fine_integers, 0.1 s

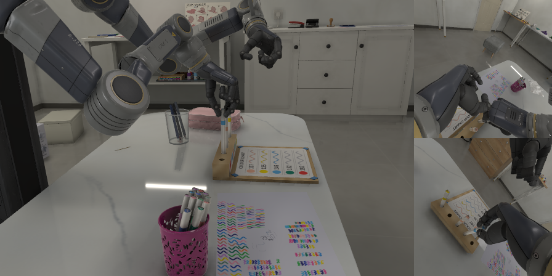R 444 134 165, 3 -4 -100, 94 34 1, 2, tips 16 36 124, 24 54 125, 6 53 125, -10 43 56, -22 42 51. L 527 152 290, -39 -72 -57, -91 39 13, 14, tips 17 -26 106, 17 -67 108, 7 -43 74, -10 -40 66, -21 -39 60. Base. Camera 550 -766 404, -16 93 -33, 99 15 -3
44412,13394,16472,17800,25373,-229,230,1569,3638,12394,2387,5397,12510,621,5337,12549,-1021,4268,5564,-2213,4207,5059,52663,15232,29008,12850,-18203,5169,1364,1715,-2642,10619,1737,-6709,10789,668,-4304,7367,-968,-4018,6605,-2111,-3870,5970,0,0,0

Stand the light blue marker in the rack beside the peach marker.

44367,13372,15702,17804,25371,-237,0,1555,4540,12104,2252,4945,12381,592,4823,12316,-1032,4275,5562,-2173,4207,5050,52661,15233,29006,12854,-18204,5165,1352,1674,-2675,10601,1742,-6735,10840,669,-4354,7313,-970,-4018,6611,-2083,-3874,5980,2,4,0
